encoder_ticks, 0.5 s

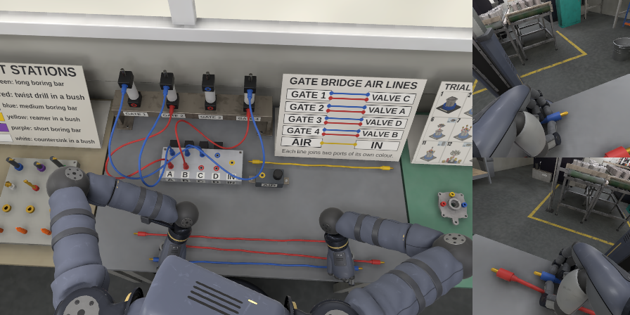R joints 76 61 -125 113 84 -88 -114, 246 -389 -4, 0 -41 -91, -100 2 -1, 5, tips 18 29 106, 19 55 108, 7 43 74, -10 41 66, -22 39 60. L joints 76 28 -125 112 -81 80 90, 243 198 -4, 0 40 -92, 100 1 1, 2, tips 18 -34 106, 19 -58 107, 6 -43 73, -10 -41 65, -21 -39 59. Torso joints 741. Base. Camera 82 -48 1191, 40 2 -92, 5 -100 0
2912,2742,631,3339,3006,1042,748,5,18,29,106,19,55,108,7,43,74,-10,41,66,-22,39,60,2916,2368,629,3317,1132,2959,3072,2,18,-34,106,19,-58,107,6,-43,73,-10,-41,65,-21,-39,59,741,0,0,2048

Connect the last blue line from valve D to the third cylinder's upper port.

2920,2748,633,3349,3011,1031,749,0,20,52,95,23,37,94,7,43,69,-10,41,61,-20,39,55,2925,2370,634,3328,1139,2964,3079,0,18,-43,102,20,-49,103,6,-43,67,-10,-41,60,-20,-40,55,741,0,0,2048
